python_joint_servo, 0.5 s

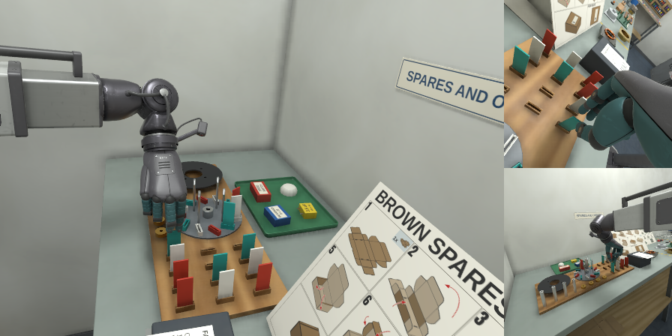R joints -1 85 85 -33 -93 103, 608 -88 952, 1 5 -100, -19 -98 -5, 10, tips 15 35 122, 23 60 122, 6 60 123, -9 32 78, -19 33 70. Torso joints 705. Base. Camera 439 -605 1335, 49 76 -43, 86 -50 9
arm.servo_j([-0.022, 1.487, 0.085, -0.578, -1.618, 1.796])
arm.gripper.move(0.010)
arm.move_thumb(0.015, 0.035, 0.122)
arm.move_index(0.023, 0.060, 0.122)
arm.move_middle(0.006, 0.060, 0.123)
arm.move_ring(-0.009, 0.032, 0.078)
arm.move_little(-0.019, 0.033, 0.070)
torso.move(0.705)
base.move(0.000, 0.000, 0.000)

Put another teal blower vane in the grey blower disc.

arm.servo_j([-0.022, 1.450, 0.087, -0.579, -1.582, 1.809])
arm.move_thumb(0.015, 0.034, 0.122)
arm.move_index(0.024, 0.060, 0.122)
arm.move_ring(-0.009, 0.031, 0.078)
arm.move_little(-0.018, 0.033, 0.071)
